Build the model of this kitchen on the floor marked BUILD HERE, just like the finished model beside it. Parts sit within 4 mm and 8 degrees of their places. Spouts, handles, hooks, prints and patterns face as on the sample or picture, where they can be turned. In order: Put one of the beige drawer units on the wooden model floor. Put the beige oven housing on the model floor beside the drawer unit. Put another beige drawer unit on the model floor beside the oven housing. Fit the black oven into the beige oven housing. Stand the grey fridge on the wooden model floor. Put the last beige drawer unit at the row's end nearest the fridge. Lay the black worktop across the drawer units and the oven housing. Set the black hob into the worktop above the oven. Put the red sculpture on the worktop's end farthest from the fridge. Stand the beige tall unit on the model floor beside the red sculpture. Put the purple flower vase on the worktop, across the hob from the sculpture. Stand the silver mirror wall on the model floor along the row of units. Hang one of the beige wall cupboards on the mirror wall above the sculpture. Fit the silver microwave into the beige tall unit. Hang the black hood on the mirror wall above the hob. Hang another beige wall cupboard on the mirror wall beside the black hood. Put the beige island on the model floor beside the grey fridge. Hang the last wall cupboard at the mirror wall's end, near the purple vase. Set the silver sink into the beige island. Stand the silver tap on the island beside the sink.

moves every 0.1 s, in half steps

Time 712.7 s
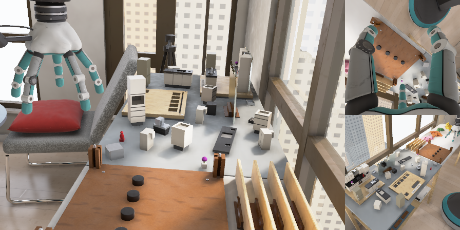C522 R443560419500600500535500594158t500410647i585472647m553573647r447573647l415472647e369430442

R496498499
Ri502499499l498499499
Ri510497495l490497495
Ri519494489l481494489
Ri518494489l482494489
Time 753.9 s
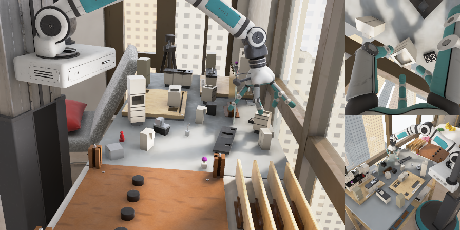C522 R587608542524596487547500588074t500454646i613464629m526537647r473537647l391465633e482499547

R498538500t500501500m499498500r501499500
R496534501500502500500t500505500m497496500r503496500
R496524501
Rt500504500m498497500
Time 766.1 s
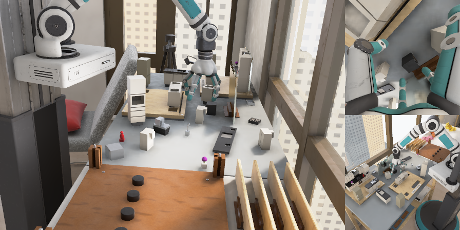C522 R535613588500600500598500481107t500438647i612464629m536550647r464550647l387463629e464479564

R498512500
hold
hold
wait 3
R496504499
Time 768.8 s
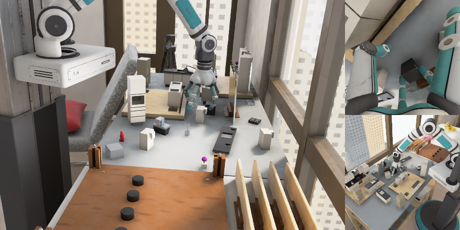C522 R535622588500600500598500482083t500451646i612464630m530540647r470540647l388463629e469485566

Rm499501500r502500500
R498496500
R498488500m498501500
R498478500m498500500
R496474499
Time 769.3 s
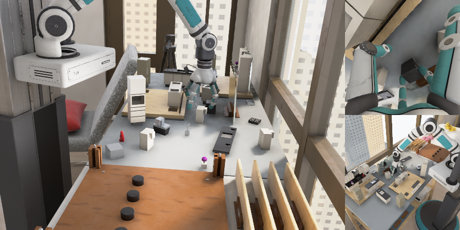C522 R535620588500600500598500482084t500451646i613463629m530541647r470540647l388463629e468484565

R497476497
R499484498
Rm498499500
R498498500
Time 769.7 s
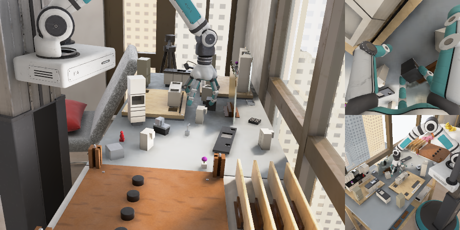C522 R535617588500600500598500482084t500451646i613463629m530541647r470540647l388463629e466482565

Rr502499500
hold
Rm498499500
R496496499
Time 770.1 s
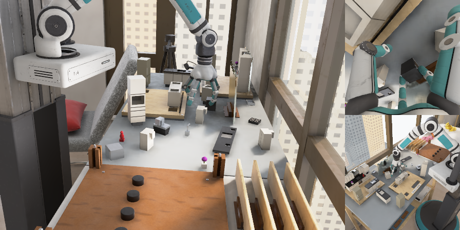C522 R535617588500600500598500482083t500451646i613463629m530540647r470540647l388463629e466482565

R494486501500498500500r503499499
R489474503500494500500m497499499
R480454505500492500500
R469436509500488500500
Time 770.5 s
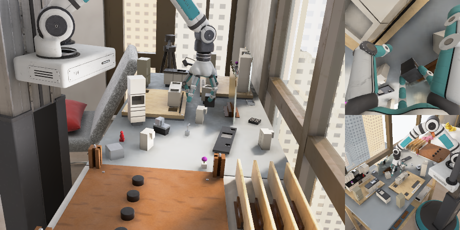C522 R533612588500600500599500486082t500451646i613463629m529540647r471540646l388463629e463478565

R455424516500478500500r502500500
R437426522502470500500
R421440528502464500500
R412454532500458502500r503500500
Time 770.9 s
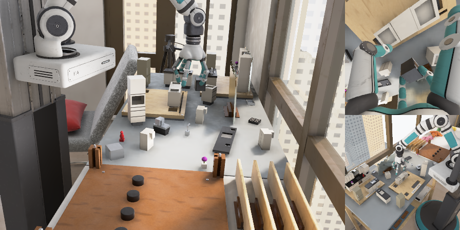C522 R520598593500600501600500507083t500451646i613463629m529540646r471540646l388463629e449467563

R407466535500454502500m497500500
R405476536501454502500
R401488535501454502500
R403500536501454502500
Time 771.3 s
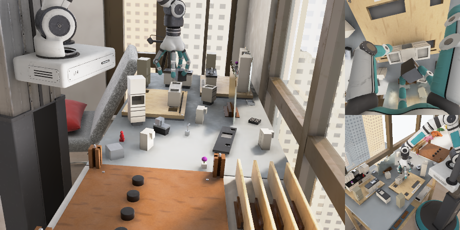C522 R500592601499600500591501540083t500451646i613463629m529540646r471540647l388463629e436460563

R405516534501454502500
R409530533501456502500
R418546531502460500500
R428556525502466500500
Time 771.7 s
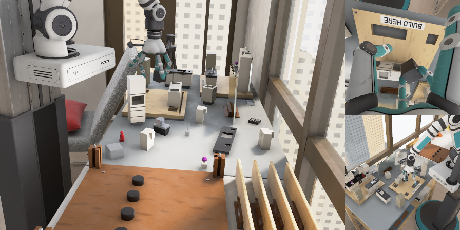C522 R480599609499600500573501568083t500451646i613463629m529540647r471540647l388463629e430459566

R444558519501474502500
R462550511501482502500
R481538503
R494524501500498500500m497499500
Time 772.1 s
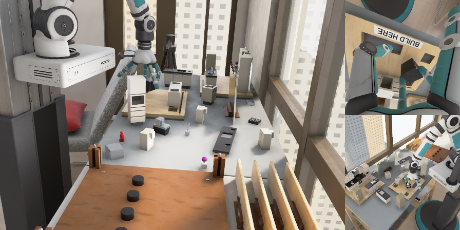C522 R472610613497600500563501578083t500451646i613463629m529540647r471540647l388463629e433462573

R498510500
R500502498r503499500
hold
hold
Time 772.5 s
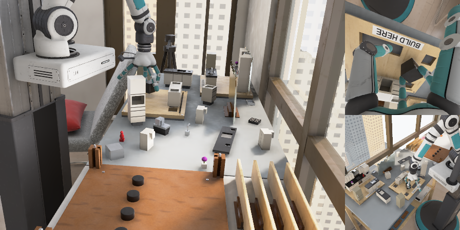C522 R472612613497600500563502578083t500451646i613463629m529540647r471540647l388463629e434463574

Rr504499500
hold
hold
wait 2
R498510500502500499500r503499499
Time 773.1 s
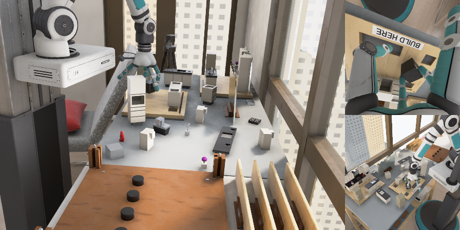C522 R472612613498600500563501578083t500451646i613463629m529540647r471540647l388463629e434463574

R500520500504502499500
R500518498
R500510498
R499506498
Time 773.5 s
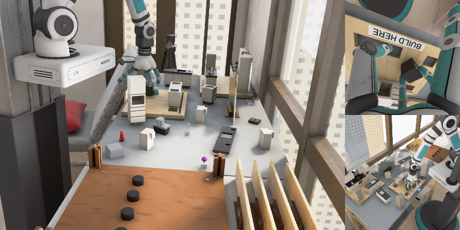C522 R472616613498600502563500577082t500451646i613463629m529540647r471540646l388463629e436465576

hold
R498500500
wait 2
Rr503500499
R499498498t500498500m497501499r502502499
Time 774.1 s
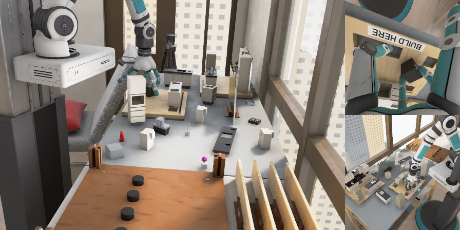C522 R472616613498600502563500577083t500451646i613463629m529540647r471540646l388463629e437465576

R497500495t500494500m500504499r500505500
Rt500491500m503508499r497509500
R495500495t500489500m506511500r494512500
R495498495m506511500r493510500
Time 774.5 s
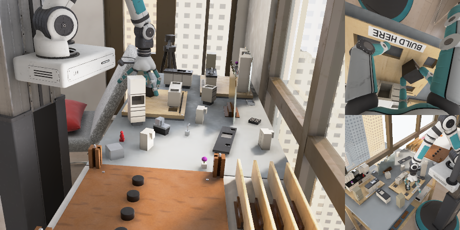C522 R471617612498600502563500577098t500443646i613463629m532547646r468547646l388463629e437465576

R495498495t500496500m505504500r495504500
R495498495m502500500r498499500
R495498495
R495498495
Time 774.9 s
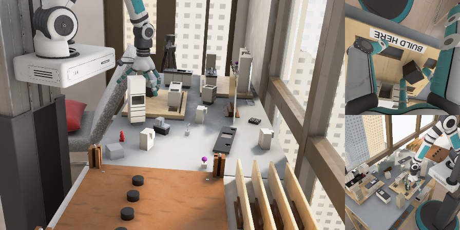C522 R471617611498600502563500577108t500439646i613463629m536551646r464551646l388463629e436465576

R497500495
R497500495
hold
hold
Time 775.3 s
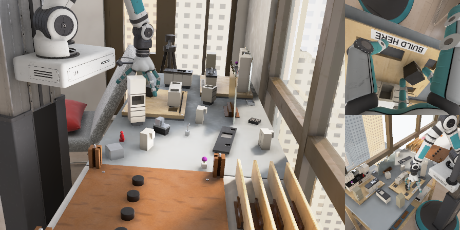C522 R470617611498600502563500577108t500439646i613463629m536551646r464550646l388463629e436465576

hold
R500488498
R500476500
R498460501500508500500
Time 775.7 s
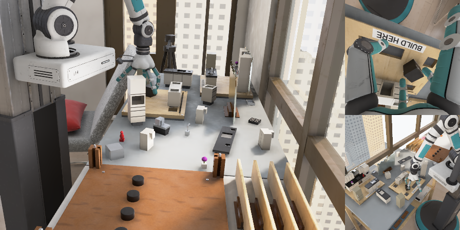C522 R470613611498600502564500577108t500439646i613463629m536551646r464550646l388463629e435463574

R497448505499520498500t500502500m499498500r501498500
R496456509497534495500t500505500m497495500r503495500
R495474513495546495500t500501500m500499500r500499500
R496488516495552495500t500503500i498501502m499498500r501498500l502501502
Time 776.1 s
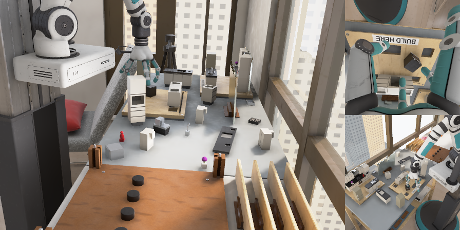C522 R470606613501600499583499556102t500441646i613463629m535548646r465548646l388463629e429460571

R498492516496554493500t500501500i501500500m499499500r501499500l499500500
R497496514496554493500t500503500i499500501m498498500r502498500l501500501
R495498513498552493500i497501502m498498500r502498500l503501502
R494498515498552491500t500501500i500499500m499499500r501499500l499500500
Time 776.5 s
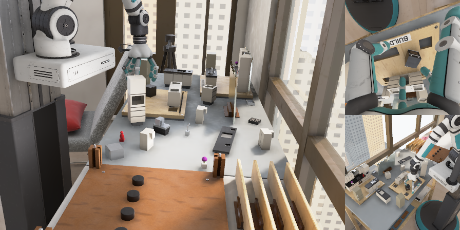C522 R469605617506600495598495520097t500444646i609465632m533546646r467546646l390464631e427460573

R496500516499554489500i503499497m500499500
R496500516500554490500i504499496
R496500516500552490500i503499497
R496500516500552490500i503499497
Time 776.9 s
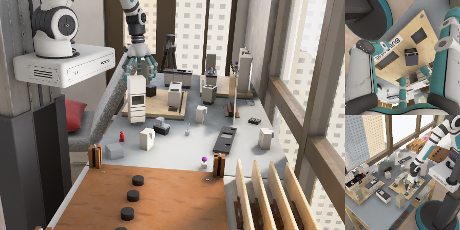C522 R469605621511599491597488480097t500444646i610464632m533546646r467546646l387464629e426461576

R496500516501552488500i503499497
R494500515503552488500i503499497
R494500517503550488500
R494500525502540490500
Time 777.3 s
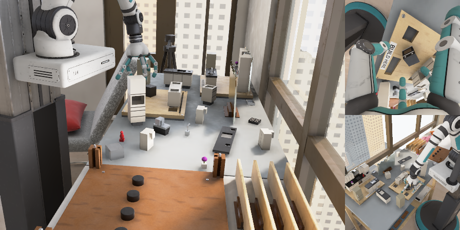C522 R468606625515598487582480446097t500444646i611464631m534546646r467546646l387464629e426463580

R494504533502528492500
R496512526501514496500
R498514510
R498510500502500500500
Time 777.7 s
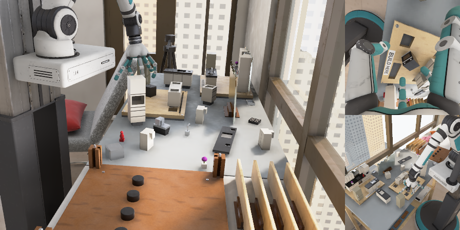C522 R467608629516598486576479438097t500444646i611464631m534546646r467546646l387464629e426465584

hold
hold
R500498500
hold
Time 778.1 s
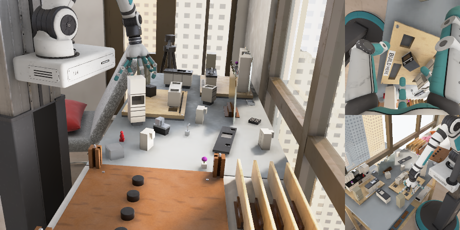C522 R467608630516598487576479438097t500444646i611464631m534546646r467546646l387464629e426465585

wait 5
R500498498
hold
hold
hold
R500508498
R500520498500498500500
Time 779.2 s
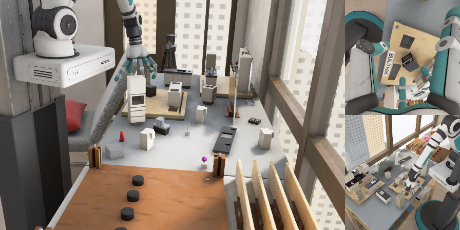C522 R468610630516598487576479438097t500444646i611464631m534546646r467546646l387464629e427466585

R501532496500496500500
R501540496500496500500t500502500m499499500r501498500
R500536498500496500500t500504500m497496500r503496500
R500524498t500508500i501500499m496494500r504494500l502500502
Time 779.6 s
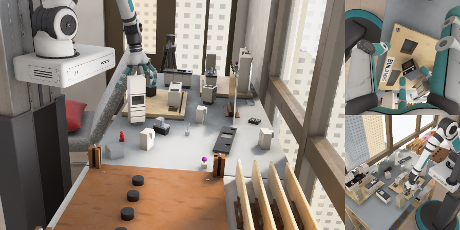C522 R468618630516598487578479441092t500446646i611464631m532544646r468544646l387464629e430469590

R499512498t500501500i502500498m499499500r500499500l500499500
Rt500501500m499499500r500499500
Ri503499497
Rt500502500i503499497m499499500r501499500
Rt500505500m497496500r503496500l500501500
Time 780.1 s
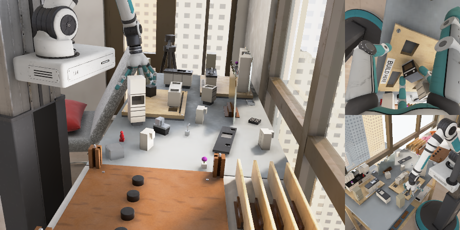C522 R468619629517598487578479441087t500449646i611464631m531542646r469542646l387463629e430470591

hold
Rt500505500m497496500r503496500
Rt500505500m497496500r503496500
Rm497496500r503496500
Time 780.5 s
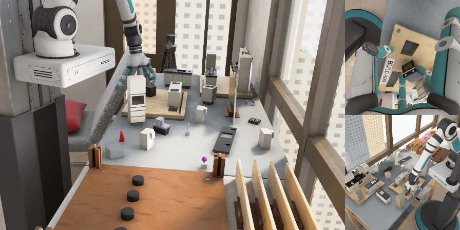C522 R468619629517598487578479441076t500455647i611464631m527538646r472538646l387464629e430470591

Rt500503499i502499498r502498499l501500501
Rt500510497i499500500m494493498r506493498l505501504
Rt500517494i496501503m490488496r510488496l506502505
Rt500513496i494502505m492490496r509490497l506502505
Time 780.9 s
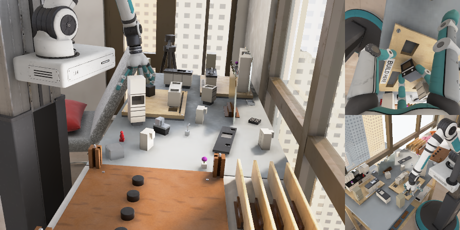C522 R468619629517598487578479441059t500468643i606466635m526530645r474530645l392465633e430470591

Rt500492503i505498495m499503501r501503501l496499497
Ri510497491m500507502r500507502l495498496
Rm500508502r500508502
Rm498506501r502506501
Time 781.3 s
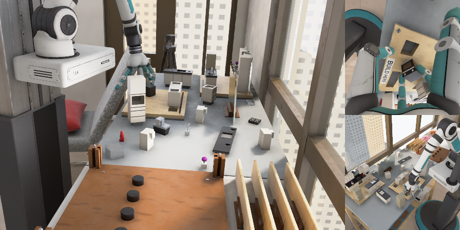C522 R468618629517598487578479441072t500457647i611464631m527535647r473535647l387463629e430470591

Ri504499496
Ri502499498r503503501
Rm497501500r503501500
R500498498
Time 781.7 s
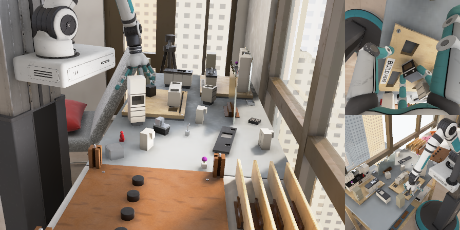C522 R468618629517598487578479441075t500457647i613464629m527538647r473538647l387463629e430470591

R500488498i501500499m496500500r503499500
R499480498m496499500
R499476498r504498500
R499476498m496497499r504498499
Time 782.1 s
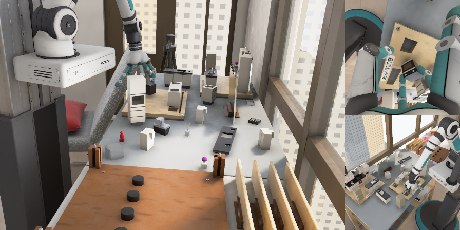C522 R468615629517598487578479441074t500457647i612464630m527538648r473538648l387463629e429469589

R500484498i502499498r504497499
Ri502499498m495497499
Rm495497499r504497499
Ri500500499
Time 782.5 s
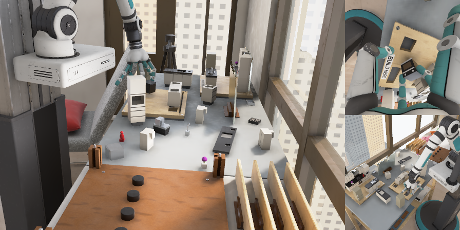C522 R468613629516598487578479441072t500457647i613463629m526536647r473536647l387463629e429468588

hold
Rm495498499r505498499
R499498498500498500500m495498498r506498498
R502496490500494500500i500500501
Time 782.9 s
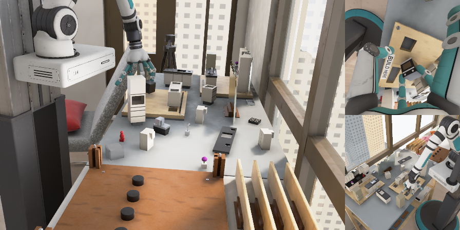C522 R468613629517598487578479442071t500457647i612464629m526535647r474535647l387463629e429468588

R509494482500488498500
R516492467501478496500i500500501m494499499
R522490452499466496500r506500499
R530494437498456493500
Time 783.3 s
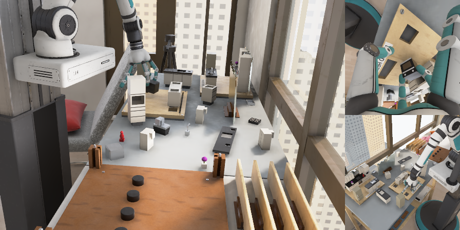C522 R472612621521597491588477459070t500457647i612464630m527534646r474534646l387463629e428465583

R536502431496452491500
R533508434496456491500
R526512445496462493500m493500500
R515514465497474495500r506500500
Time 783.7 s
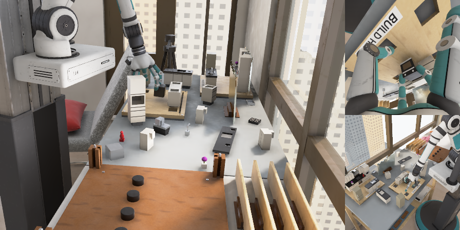C522 R479614608529596496595471488071t500457647i612464630m527535647r474535646l387463629e431463577

R507512481499488498500
R502506492499496498500
Rm493499499r507500499
hold
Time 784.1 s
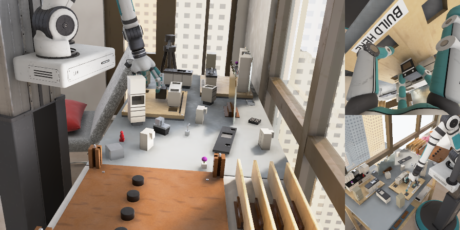C522 R480616607530595497595470492072t500457647i612464630m526535647r473536647l387463629e432463577

R499498498
Rr508499499
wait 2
Rm492499499
Rm492499498
Rr508499498
hold
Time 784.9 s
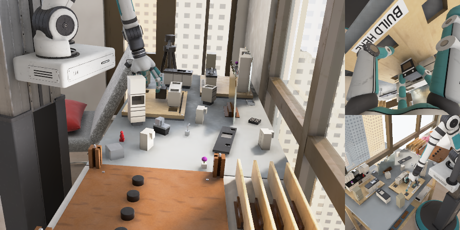C522 R479616607530595497595470492071t500457647i612464630m526535647r474536647l387463629e432463577

hold
hold
R504500499500502498500r509499499
R511500499501502496500
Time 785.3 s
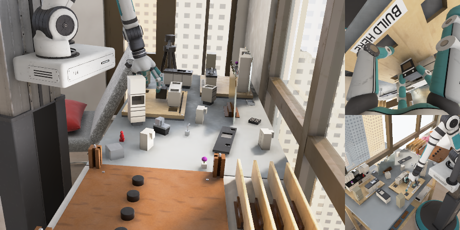C522 R480616607531595497595469491071t500457647i612464630m526535646r474536646l387463629e432464577

R513500499501502496500
R513500497m491498499
R511500497
R511498499r509498499
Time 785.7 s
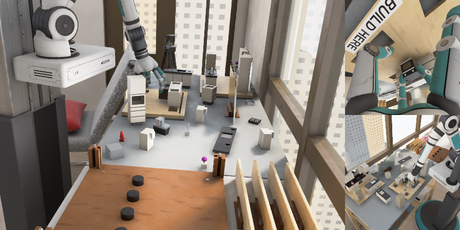C522 R483616607532595497594468490071t500457647i612464630m526535647r474536647l387463629e434464577

R509498498
R509498498r509498498
R513500497
R515500498
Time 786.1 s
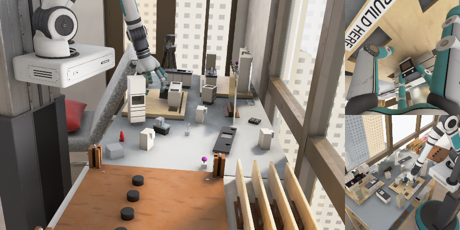C522 R485615607532595497594468490068t500457647i612464630m526532646r474533646l387463629e435464577

R515502498m491501499r510501499
R513504497m491503499
Rr510503500
Rm492504500
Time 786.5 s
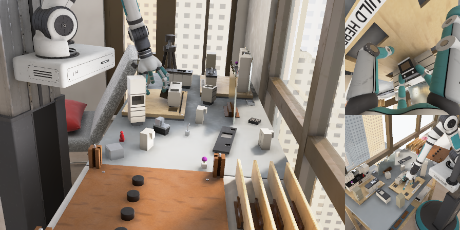C522 R487615607533594497594467490068t500457647i612464630m525532645r474533646l387463629e435465577

Rm492505500r511503500
Rr511504500
Rm491506500
R496504499r511504500
R492502500500500500500m491506501r511504500
R486502499500500498500
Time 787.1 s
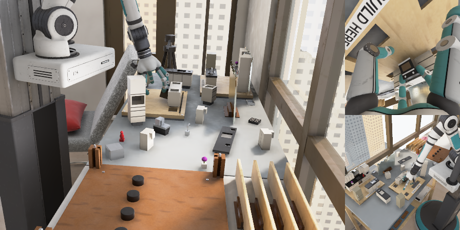C522 R486615607533594496594467490072t500457647i612464630m526536646r474536647l387463629e435465577

R482502500501500496500
R482500500r511500498
R485498501499500498500r511499498
R490498498m490498498r510498498
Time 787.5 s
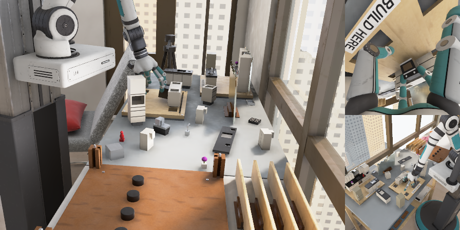C522 R483615607535594496593465490075t500457647i612464630m527540648r475538648l387463629e433464578

Rr510497498
R499498498m489496497r510497497
Rr510496497
Rm489496497
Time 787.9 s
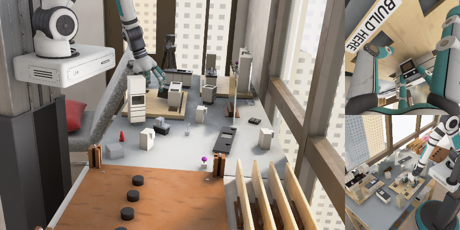C522 R483615607535594496593465490073t500457647i612464630m526538647r474537647l387463629e433464578

Rm489496497r510497497
Rm490496497r510497497
Rm490496497
hold
